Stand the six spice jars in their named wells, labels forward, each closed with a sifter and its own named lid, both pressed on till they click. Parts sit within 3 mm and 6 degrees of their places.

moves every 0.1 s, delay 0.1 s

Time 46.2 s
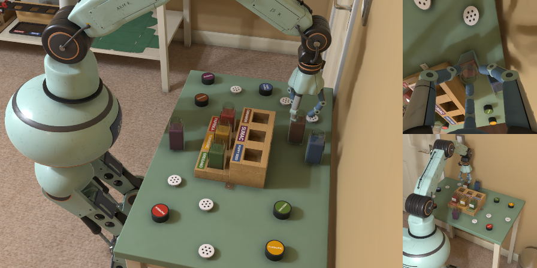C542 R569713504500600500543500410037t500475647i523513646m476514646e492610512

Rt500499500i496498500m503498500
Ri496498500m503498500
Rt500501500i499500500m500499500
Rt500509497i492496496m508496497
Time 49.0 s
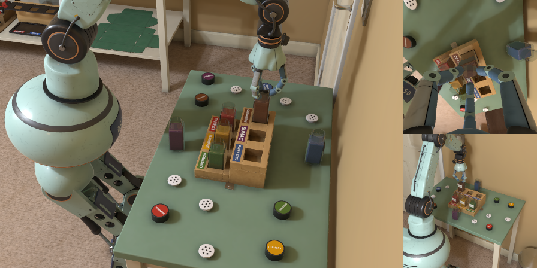C542 R541695505500600500540500408030t500478646i519512646m478513646e469584513

R500510500
R500506500
hold
hold
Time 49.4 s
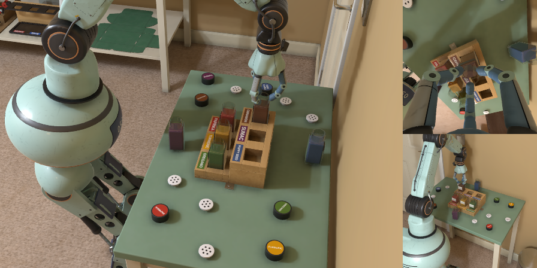C542 R541698505500600500540500408030t500478646i519512646m478513646e470585513

R500501500t500511495i485493493m516492493
Rt500504499i495497498m506497498
Rt500499500i501500500m499500500
Rt500497500i503501500m497501500
Rt500495500i504502500m496502500
Rt500486500i512507500m489506500
hold
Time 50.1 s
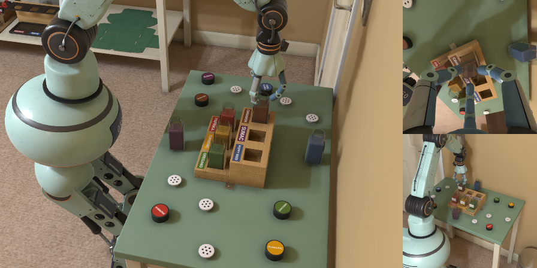C542 R541699505500600500540500408043t500471646i524514646m473516646e470585513

Rt500492500i508504500m495503500
hold
hold
R500498500
R499487500
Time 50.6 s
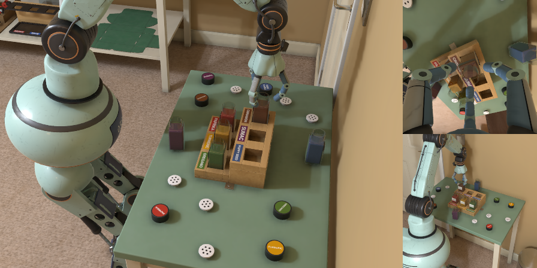C542 R541699505500600500540500408058t500463646i532518646m468519646e470585513

R496476499500499500500
R483475497500496500500
R469481495500493500500
R456493494500491500500
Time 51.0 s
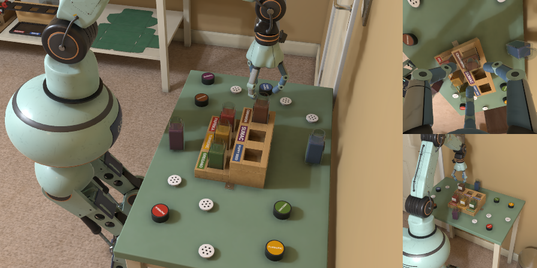C542 R536690504500600500544500410058t500463646i532518646m468519646e461579514

R448503492500490501500
R445510491500490501500
R445515492500490501500
R446516492500490501500
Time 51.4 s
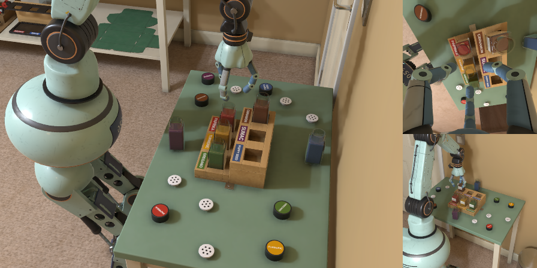C542 R514691500501600500557500418058t500463646i532518646m468519646e446572514

R445516492500489500500
R447516492500490500500
R451516492500491501500
R463515494499492501500
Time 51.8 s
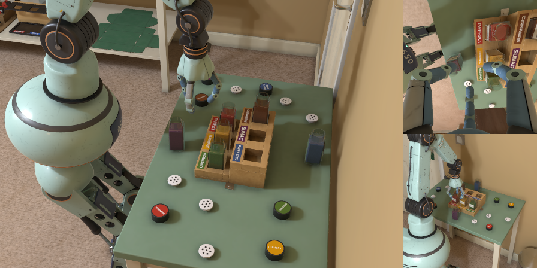C542 R490699496501600501569500428058t500463646i532518646m468519646e436568515

R477514497499495501500
R490509499500497501500
R497503499
hold
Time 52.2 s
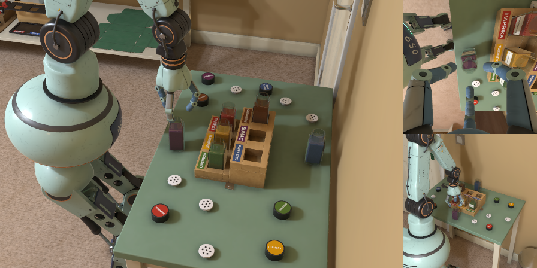C542 R481704495500600500574500433058t500463646i532518646m468519646e436568514

hold
R501510501t500505500i496498500m504498500
R501519501
R501520501t500505500
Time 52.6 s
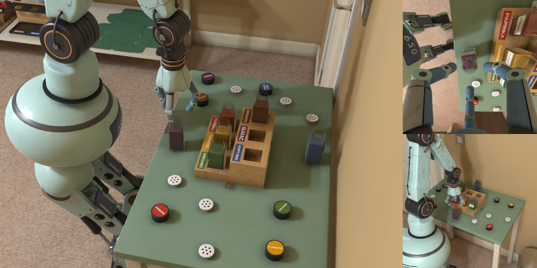C542 R481707495500600500574500433054t500466646i531517646m469518646e441570513

R500515501t500505500i496498500m503498500
R499509500t500505500i496498500m503498500
R500504500t500505500m503498500
Rt500505500i496498500m503498500
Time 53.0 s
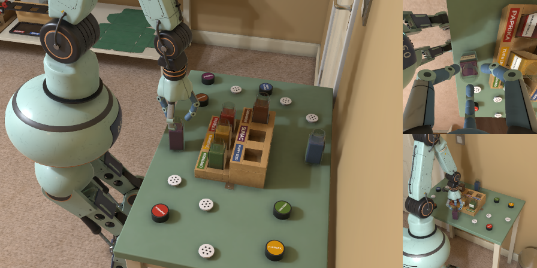C542 R481712495500600500574500433044t500472646i526515646m473516646e446571511

Rt500505500i496498500m503498500
Rt500499500m503498500
Rt500498500i496498500m503498500
Ri496498500m503498500
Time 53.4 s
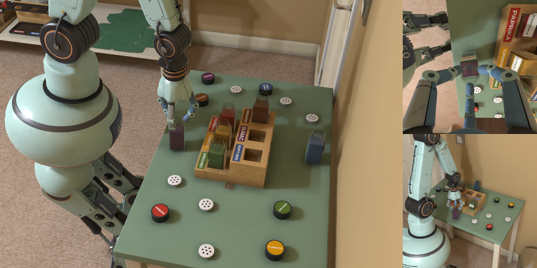C542 R481712495500600500574500433036t500474647i522513646m476514646e446571511

Rm503498500
Ri496498500m499500500
Rt500504498i496498498m504498498
R500497500t500511496i488493494m512493495
R500493500t500512496i486492493m515492494
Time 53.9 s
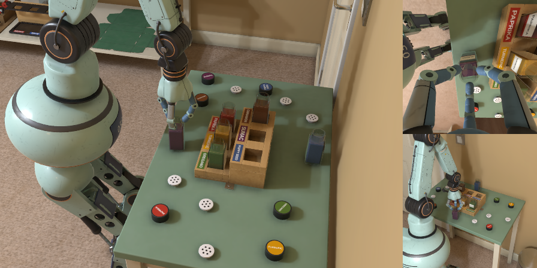C542 R482712495500600500574500433033t500474646i519511646m478512646e445571511

R503483499500499500500
R509473498500496500500
R519463497500487500500t500512496i486492493m514492494
R529456495500477500500t500513494i484490491m516491492
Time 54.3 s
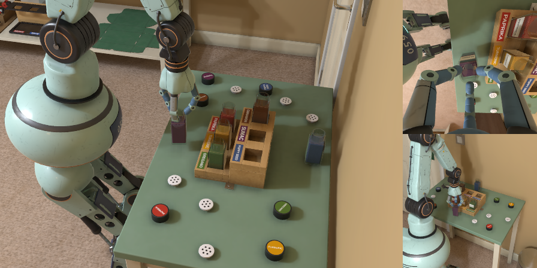C542 R486701494500600500580500440031t500475646i519511646m479512646e437568514

R533454494500470500500t500515494i482489490m518489491
R535457493500467500500m519489490
R543466492500466500500i481489490
R550478491500466501500m518489490
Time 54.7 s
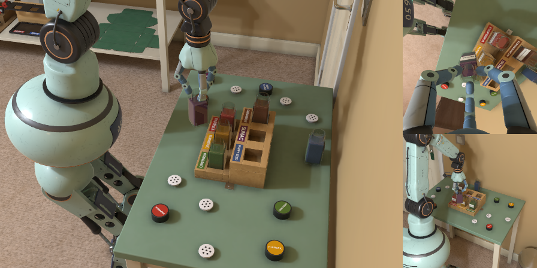C542 R502682491500600500599500485031t500475646i519511646m480512646e435568515

R554491491500466501500
R556499490500466500500
R555507490500466499500
R550513491500468499500
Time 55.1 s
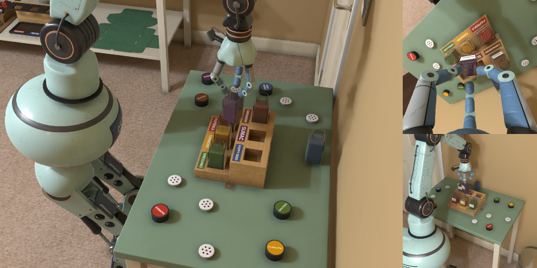C542 R526681487499600500593501536031t500475646i519511646m480512646e454575510

R537516494500474499500
R522515496500483499500
R509509498500492499500
R502503500500498499500
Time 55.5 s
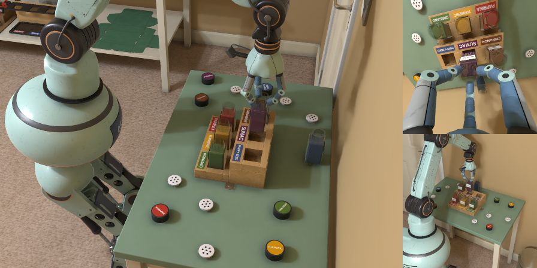C542 R537687485499600500580501560031t500475646i519511646m480512646e464582507

R500500500
hold
hold
R500503500
R499507499
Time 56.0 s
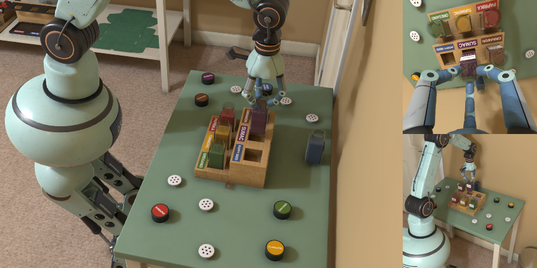C542 R537687485500600500580500560031t500475646i519511646m480512646e464582507

R499508499
R500508500
R500510500
R500511500
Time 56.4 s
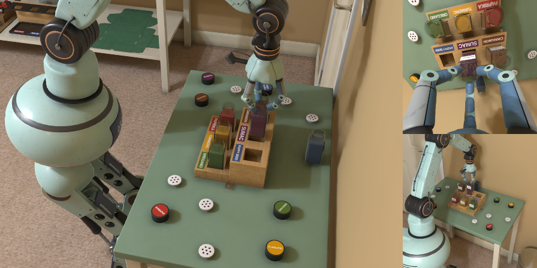C542 R537691485500600500580500560031t500475646i519511646m480512646e466583507

R500513500
R500513500
R500510500
R500506500
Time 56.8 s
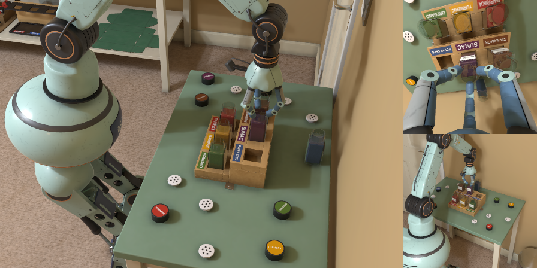C542 R537697485500600500580500560031t500475646i519511646m480512646e468585506

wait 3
R500500500t500512495i486492493m514492493
Rt500504498i495497498m505497498
Rt500499500i501500500m499500500
Rt500497500i503502500m497501500
Rt500495500i504502500m496502500
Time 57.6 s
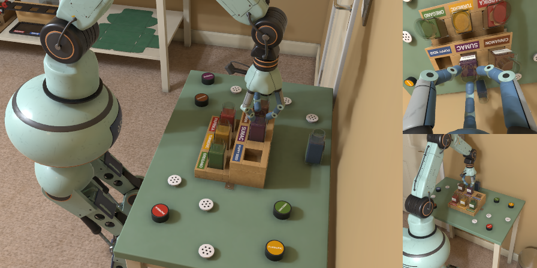C542 R537698485500600500580500560034t500474646i520512646m478513646e469585506

Rt500488500i512507500m489506500
Rt500491500i512507500m491506500
Ri508505500
Rm498502500
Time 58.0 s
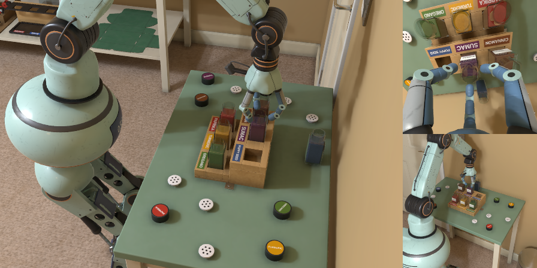C542 R537698485500600500580500560056t500463646i531518646m469518646e469585506

Rm499500501
R500498500
R501486500500498500500
R507474499500494500500
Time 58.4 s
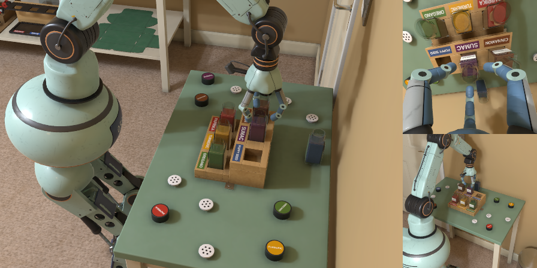C542 R538695485500600500579500561058t500463646i532519646m468518647e468584506

R523475498500483500500
R541486496500472500500
R554503495501465500500
R559517495501461500500
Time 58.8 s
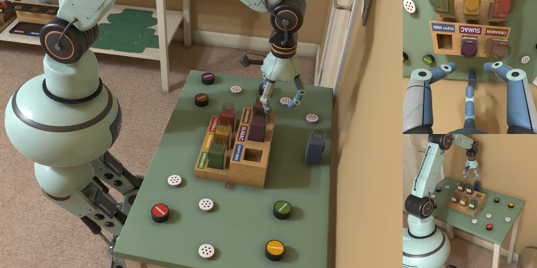C542 R553689484500600500550500586058t500463646i532519646m468518647e476592504

R558525495500460500500
R555529495500461499500
R541527497500470498500
R526522498500479499500
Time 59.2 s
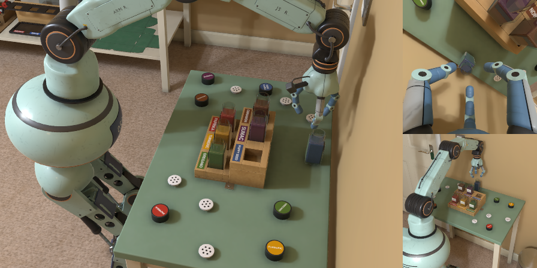C542 R576700482499600500498500600058t500463646i532519646m468518647e493616501

R512512499500489499500
R504505500500496499500
hold
hold
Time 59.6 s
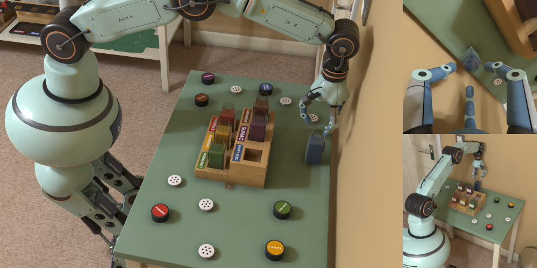C542 R579703482499600500488500599058t500463646i532519646m468518647e496621501

R499511501t500504501i497498501m505498500
R498521502
R498521501t500504500i496497500m505497500
R499516501t500506500i495497500m505497500
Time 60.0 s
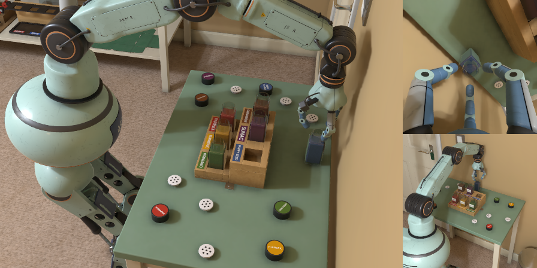C542 R578710482500600500488500599050t500467647i529517647m472516647e497622501

R500510500t500506500i495497500m505497500
R500504500t500505500i496497500m505497500
R500501500t500506500i495497500m505497500
Rt500506500i495497500m505497500
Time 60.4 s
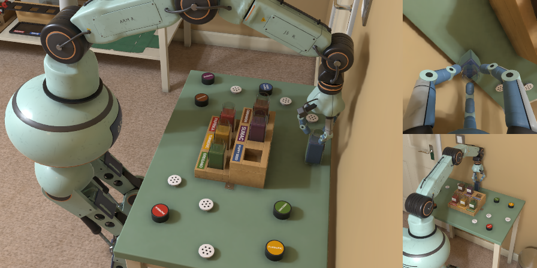C542 R578713482500600500488500599038t500473647i524514647m477513647e497623501

Rt500506500i495497500m505497500
Rt500501500i495497500m500500499
Rt500505498i495497498m506496497
Rt500511495i487493494m514492493
Rt500514494i485492492m517490492
R500499500
